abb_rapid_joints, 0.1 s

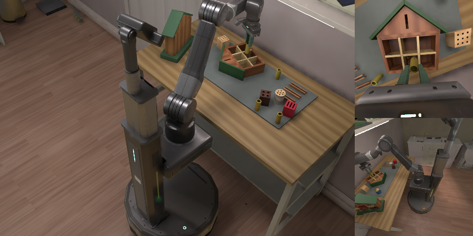R joints -17 45 58 0 77 37, 664 112 145, 0 0 -100, 35 94 0, 24. Torso joints 379. Base. Camera -716 -842 1387, 44 49 -75, 74 -67 0
MoveAbsJ [-16.6,45.0,58.0,0.0,76.7,37.3], vmax, fine, tool0;
g_MoveTo 23.8;
Set_torso [379.4];
Set_base [0.0,0.0,0.0];

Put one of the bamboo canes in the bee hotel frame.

MoveAbsJ [-16.7,45.0,58.5,0.0,76.3,37.4], vmax, fine, tool0;
g_MoveTo 18.0;
Set_base [-0.1,0.0,0.0];
